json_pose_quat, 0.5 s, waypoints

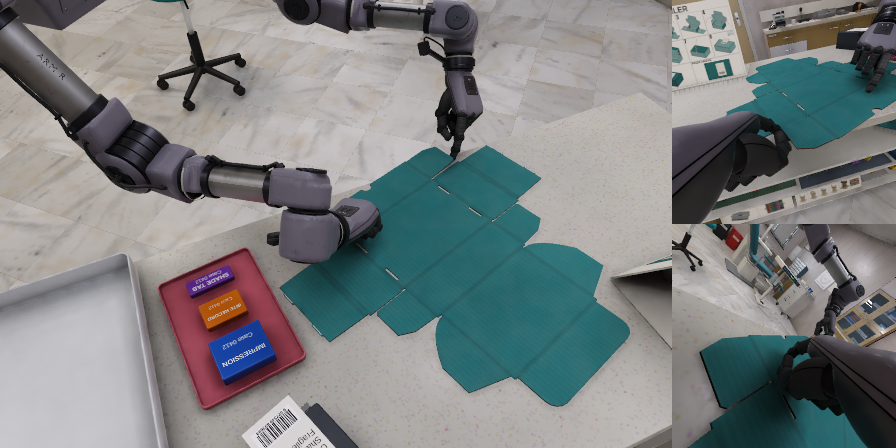R 544 -82 759, 19 21 -96, -5 98 21, 0, tips 33 78 95, 26 110 121, 5 41 64, -11 37 59, -27 36 55. L 602 234 772, -31 -28 -91, -78 62 8, 0, tips 32 -78 94, 26 -109 122, 5 -40 64, -11 -37 59, -27 -36 55. Base. Camera 790 -619 1487, -31 58 -75, 91 41 -6
{"right": {"position": [0.544, -0.082, 0.759], "rotation": [0.095, -0.015, 0.990, 0.106], "gripper": 0.000, "thumb": [0.033, 0.078, 0.095], "index": [0.026, 0.110, 0.121], "middle": [0.005, 0.041, 0.064], "ring": [-0.011, 0.037, 0.059], "little": [-0.027, 0.036, 0.055]}, "left": {"position": [0.602, 0.234, 0.772], "rotation": [0.207, 0.434, -0.875, 0.058], "gripper": 0.000, "thumb": [0.032, -0.078, 0.094], "index": [0.026, -0.109, 0.122], "middle": [0.005, -0.040, 0.064], "ring": [-0.011, -0.037, 0.059], "little": [-0.027, -0.036, 0.055]}, "base": [0.000, 0.000, 0.000]}

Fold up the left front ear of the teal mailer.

{"right": {"position": [0.543, -0.083, 0.758], "rotation": [0.095, -0.015, 0.990, 0.101], "thumb": [0.033, 0.078, 0.094], "index": [0.027, 0.108, 0.122], "little": [-0.026, 0.035, 0.055]}, "left": {"position": [0.581, 0.194, 0.815], "rotation": [0.172, 0.441, -0.880, 0.030], "thumb": [0.033, -0.078, 0.095], "index": [0.027, -0.110, 0.121], "middle": [0.005, -0.040, 0.065], "little": [-0.026, -0.035, 0.055]}}
